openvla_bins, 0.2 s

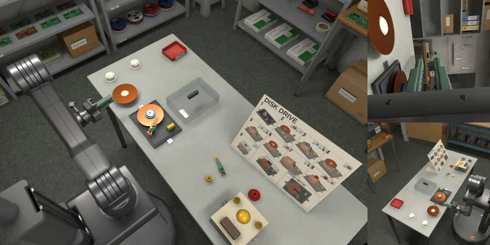R -344 -108 1205, 71 -59 39, 1 -54 -84, 16. Base. Camera 1100, 1 -53 -85

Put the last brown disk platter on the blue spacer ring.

120 126 131 131 125 122 36 128 128 128
